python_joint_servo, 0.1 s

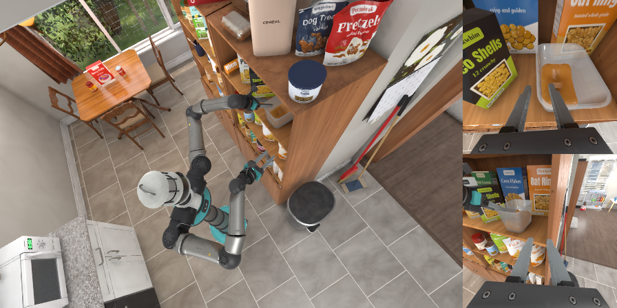R joints 107 6 -73 102 -115 50 55, 362 270 1593, 40 85 -36, 88 -46 -10, 28. L joints 61 119 -35 108 -99 73 47, 295 585 1560, 58 52 -62, 72 -69 9, 36. Torso joints 563. Camera 440 -115 2493, -25 36 -90, 95 26 -16
right.servo_j([1.866, 0.100, -1.268, 1.781, -2.014, 0.877, 0.959])
right.gripper.move(0.028)
left.servo_j([1.068, 2.080, -0.603, 1.882, -1.737, 1.275, 0.824])
left.gripper.move(0.036)
torso.move(0.563)

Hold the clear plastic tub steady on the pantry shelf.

right.servo_j([1.866, 0.101, -1.268, 1.783, -2.014, 0.877, 0.960])
left.servo_j([1.052, 2.098, -0.516, 1.879, -1.693, 1.336, 0.808])
